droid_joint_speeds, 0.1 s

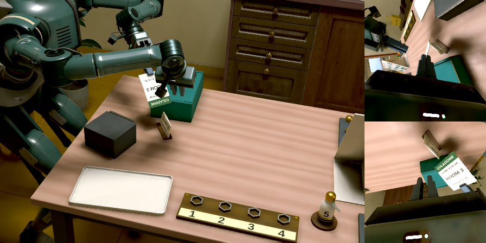R joints 106 46 -100 69 -52 83 115, 559 -240 175, 3 52 -86, -100 5 0, 13. L joints 84 13 -77 111 -132 64 -42, 447 -148 174, 51 -64 -57, -32 48 -82, 0. Torso joints 281. Base. Camera 781 -1567 977, -13 82 -56, 98 18 4

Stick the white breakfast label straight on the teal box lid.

[0.04, -0.26, 0.00, 0.32, -0.11, -0.24, 0.47, 0.88, -0.03, -0.02, -0.10, 0.25, -0.68, 0.83, 0.97, 1.00, -0.001, 0.000, 0.000, 0.00]
